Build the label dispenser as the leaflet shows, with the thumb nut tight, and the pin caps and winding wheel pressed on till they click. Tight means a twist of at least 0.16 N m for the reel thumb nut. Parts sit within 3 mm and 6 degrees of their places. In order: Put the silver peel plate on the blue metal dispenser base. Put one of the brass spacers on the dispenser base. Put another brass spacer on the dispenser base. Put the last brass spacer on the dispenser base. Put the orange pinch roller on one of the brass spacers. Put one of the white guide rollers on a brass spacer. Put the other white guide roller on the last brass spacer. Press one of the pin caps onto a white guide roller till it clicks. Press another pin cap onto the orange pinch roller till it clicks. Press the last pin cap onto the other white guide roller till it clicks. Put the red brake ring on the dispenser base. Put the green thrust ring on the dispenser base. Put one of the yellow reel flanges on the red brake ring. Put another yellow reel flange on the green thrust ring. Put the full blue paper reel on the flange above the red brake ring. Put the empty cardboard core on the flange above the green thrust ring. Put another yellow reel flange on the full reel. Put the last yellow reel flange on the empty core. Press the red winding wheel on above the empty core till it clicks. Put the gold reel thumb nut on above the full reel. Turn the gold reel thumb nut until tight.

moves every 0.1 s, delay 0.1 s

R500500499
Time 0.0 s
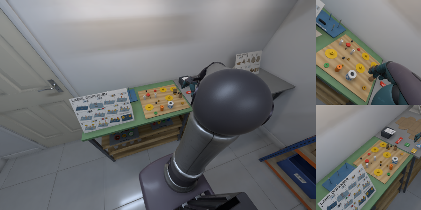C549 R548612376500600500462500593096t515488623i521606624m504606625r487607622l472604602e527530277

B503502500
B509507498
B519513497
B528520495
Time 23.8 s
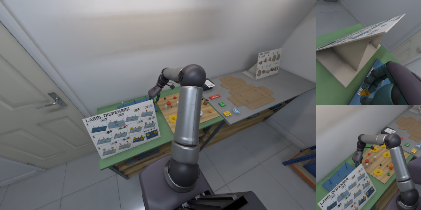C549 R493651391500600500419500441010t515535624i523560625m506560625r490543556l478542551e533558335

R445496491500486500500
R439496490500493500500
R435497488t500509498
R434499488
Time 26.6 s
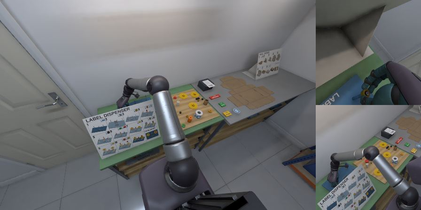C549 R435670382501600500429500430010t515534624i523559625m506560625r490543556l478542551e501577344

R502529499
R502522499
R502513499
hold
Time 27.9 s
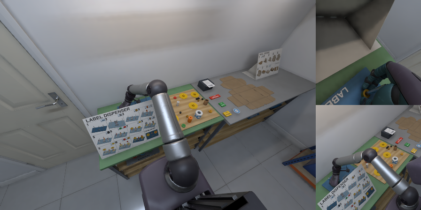C549 R435683382501600500429500430016t514531624i523561625m506563625r490543556l478542551e500584347

Ri500502500r500499502l500499501
Rt501499500r500498506l501498505
R501491499t501496500i500505500m501504500r500499505l500498504
R501477499r500499503l500500504
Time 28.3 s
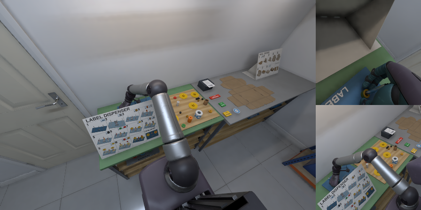C549 R435683382501600500429500430020t514529624i524564625m506565625r490541559l478540554e500584347

R501461500r500498504l500499504
R502448500l501499504
R511446504500502500500t500499500r500499503
R526453511500507500500r500500502
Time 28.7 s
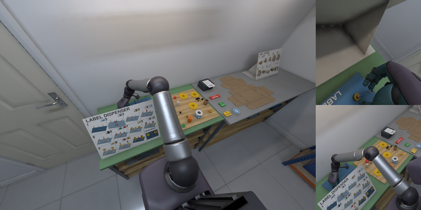C549 R436669382501600500429501430027t515526624i524568625m506568625r490539564l479539558e502578345

R543467517500511500500l500500501
R556481520499514500500r500501501
R562491519499516500500e534482494
R565496516500516500500
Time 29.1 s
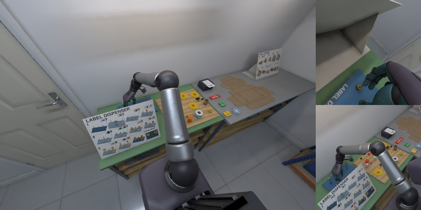C549 R450658388501600500420500440028t515525624i524568625m506568625r490540566l478539560e511568342

R566499513500516500500
R567502510500516500500
R567503508500517500500
R567505506500517500500
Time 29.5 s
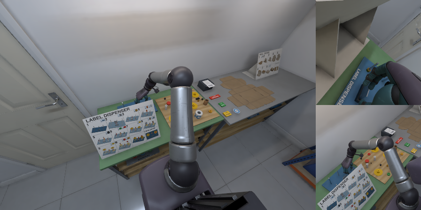C549 R473659393500600500410500457028t515525624i524568625m506568625r490540566l478539560e523562339

R566505504500516500500
R566506502500516500500
R566506501501516500500e527493488
R567506499501516500500
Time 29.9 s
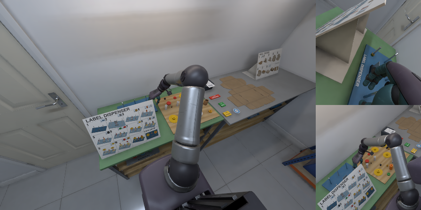C549 R496661395500600500403500476028t515525624i524568625m506568625r490540566l478539560e535559335

R567507497500516500500
R566507495500516500500
R566507493500516500500
R565507490500516500500
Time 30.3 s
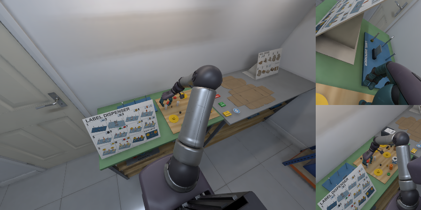C549 R520663394500600500400500496028t515525624i524568625m506568625r490540566l478539560e545557331

R566507489500516499500
R565508487500516500500
R564508484500516500500
R562509481500516500500
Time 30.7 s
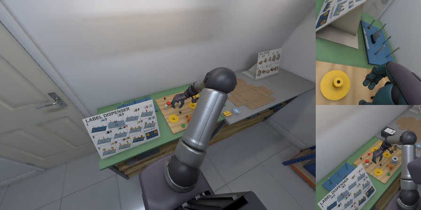C549 R543666391500600500401500515028t515525624i524568625m506568625r490540566l478539560e555556326

R554509480500515500500e518500488
R543509481500512499500
R529507485500508499500
R515504491
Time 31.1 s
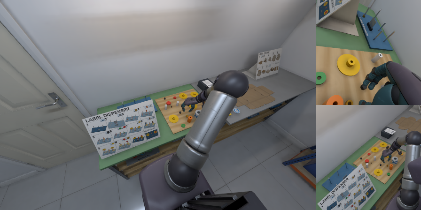C549 R561669384500600500405500532028t515525624i524568625m506568625r490540566l478539560e562557322

hold
hold
hold
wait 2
R498499499
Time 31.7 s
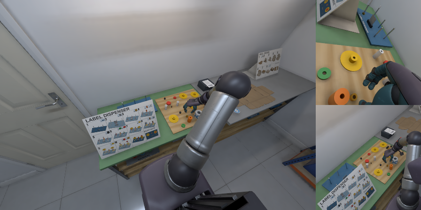C549 R564670383500600500406500534028t515525624i524568625m506568625r490540566l478539560e563557321

hold
R498499498
hold
hold
